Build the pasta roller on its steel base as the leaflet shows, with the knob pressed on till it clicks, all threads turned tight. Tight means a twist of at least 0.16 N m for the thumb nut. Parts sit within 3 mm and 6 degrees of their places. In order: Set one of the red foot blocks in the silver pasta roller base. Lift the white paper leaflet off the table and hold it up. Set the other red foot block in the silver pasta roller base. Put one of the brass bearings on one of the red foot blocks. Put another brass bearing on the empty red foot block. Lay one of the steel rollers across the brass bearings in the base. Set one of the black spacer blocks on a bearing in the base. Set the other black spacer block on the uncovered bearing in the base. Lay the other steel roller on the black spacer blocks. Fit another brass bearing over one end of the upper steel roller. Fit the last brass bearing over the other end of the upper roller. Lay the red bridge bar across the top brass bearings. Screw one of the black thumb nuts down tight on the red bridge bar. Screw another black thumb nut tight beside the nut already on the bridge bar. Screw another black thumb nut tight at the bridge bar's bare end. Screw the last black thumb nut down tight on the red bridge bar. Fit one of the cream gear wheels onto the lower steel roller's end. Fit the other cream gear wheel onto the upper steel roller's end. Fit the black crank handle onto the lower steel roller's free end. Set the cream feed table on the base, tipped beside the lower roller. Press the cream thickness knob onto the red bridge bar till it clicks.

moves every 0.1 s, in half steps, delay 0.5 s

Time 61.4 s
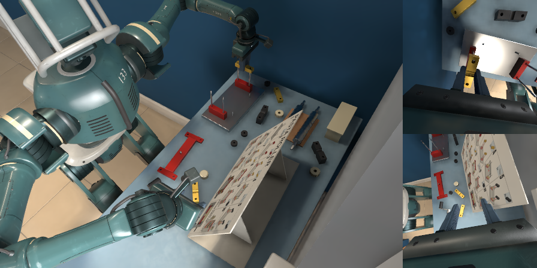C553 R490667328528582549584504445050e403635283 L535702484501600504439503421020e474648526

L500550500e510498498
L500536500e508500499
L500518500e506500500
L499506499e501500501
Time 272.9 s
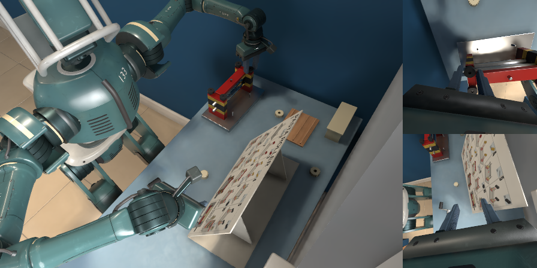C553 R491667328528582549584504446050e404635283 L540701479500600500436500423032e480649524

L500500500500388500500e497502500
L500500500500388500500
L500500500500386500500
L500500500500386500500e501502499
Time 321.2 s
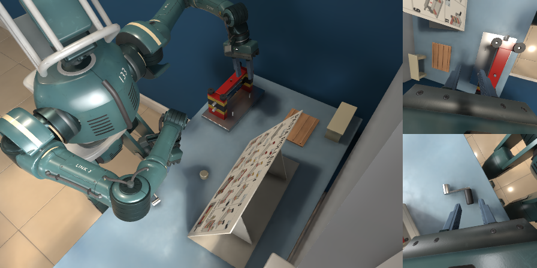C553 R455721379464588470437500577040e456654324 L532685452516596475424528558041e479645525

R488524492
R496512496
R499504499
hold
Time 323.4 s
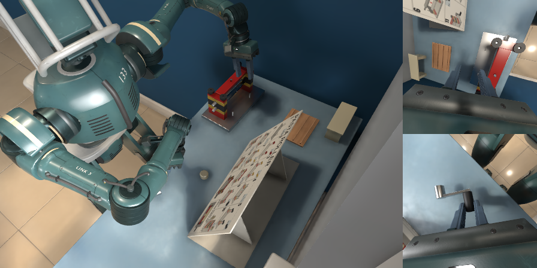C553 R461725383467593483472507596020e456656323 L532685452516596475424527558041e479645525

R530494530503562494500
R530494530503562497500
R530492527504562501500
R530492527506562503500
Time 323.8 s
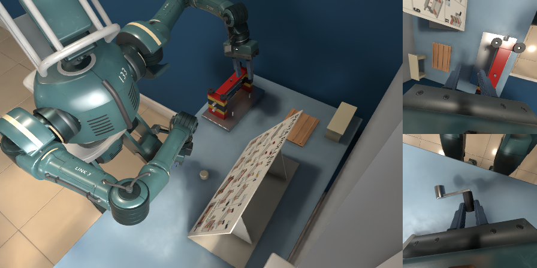C553 R468724390471596498519507598020e455656323 L532685452516596475424528558041e479645525

R528492528506562505500
R528492528506562508500
R531492528508562510500
R531490528508560512500
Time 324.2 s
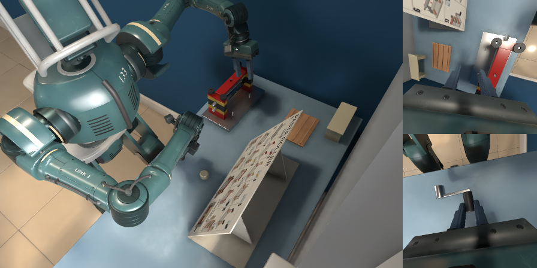C553 R476722397476596516567504575020e455657322 L532685452516596475424527558041e479645525

R531490528508560515500
R531492528511560518500
R533490529512558519500
R534490528511558521500
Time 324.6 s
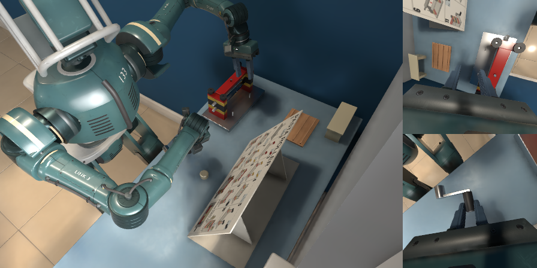C553 R482720402481594529591506541020e454659322 L532685452516596475424527558041e479645525

R534490531511556523500
R537490533513554528500
R540490536514554529500
R540492536513552528500
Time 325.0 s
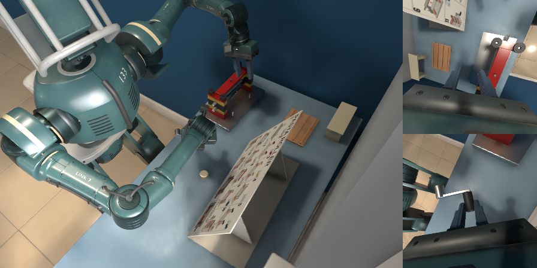C553 R489718408486589544599517498020e454662322 L532685452516596475424527558041e479645525

R537502531510538522500
R530512527508524515500
R516510515505512507500
R504502504501504501500
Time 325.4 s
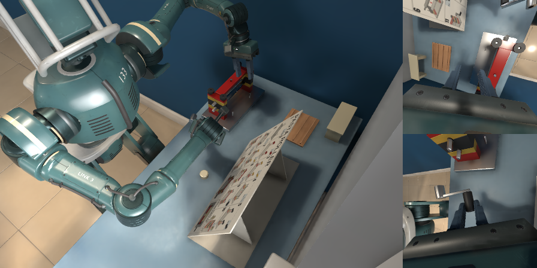C553 R498716417491580559581541458020e455666326 L532685452516596475424527558041e479645525

hold
hold
hold
R503498500494500492500
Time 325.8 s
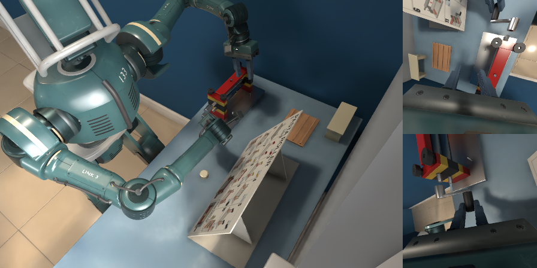C553 R503718421493577564569550448020e456669331 L532685452516596475424527558041e479645525

R503496500489502485500
R504496501489502485500
R506496503492502490500e506472500
R505496507497500495500
R505500507
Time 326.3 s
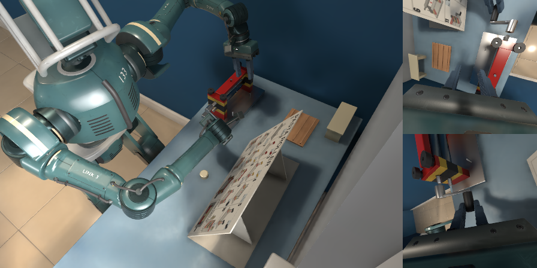C553 R504717421495578563570547446020e456668330 L532685452516596475424527558041e479645525

R507500507
R505498507
R505500507
R505500507
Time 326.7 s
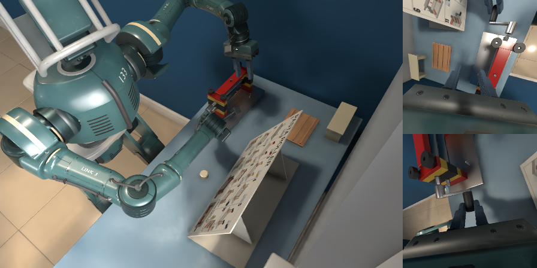C553 R504717422502581558573539443020e458662331 L532685452516596475424528558041e479645525

hold
hold
hold
R503500503
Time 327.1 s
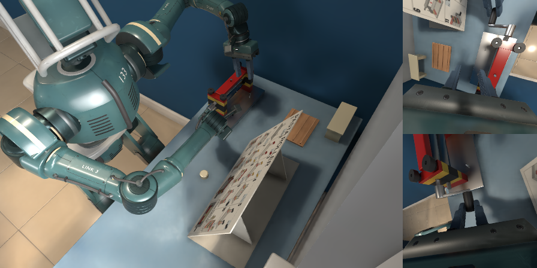C553 R506717423502581558573538443020e458663332 L532685452516596475424527558041e479645525

R505500507
hold
hold
hold
hold
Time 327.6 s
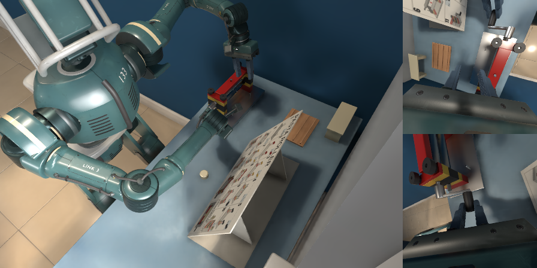C553 R506717424503581558573538443020e459663333 L532685452516596475424527558041e479645525

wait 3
R500504506503500505500
R500506508509500511500
R500508508511500512500
R500506508509500511500
R503504508505500507500
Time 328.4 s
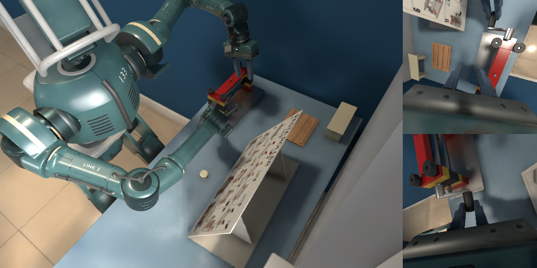C553 R507717425503581558573538443020e459663334 L532685452516596475424527558041e479645525

R506500508
R505500507
hold
hold
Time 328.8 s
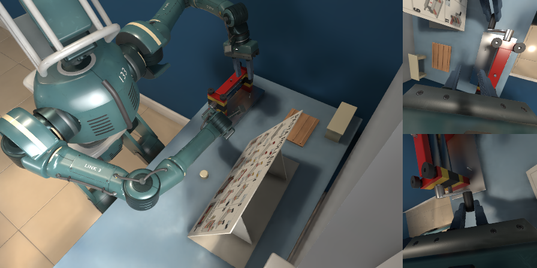C553 R507718426496578563570547446020e458667336 L532685452516596475424527558041e479645525

R492508506500502500506
R484516509
R476520508
R475520507
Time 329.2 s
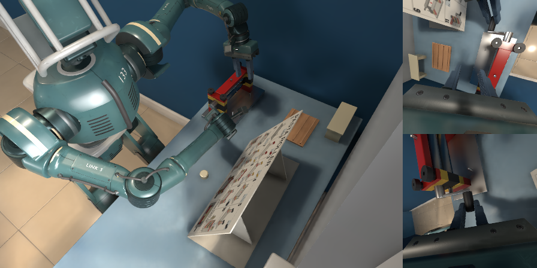C553 R507718427494577564569549447020e459668338 L532685452516596475424527558041e479645525

R476520508
R478518512
R481516515
R483516519501498499510
R483516519
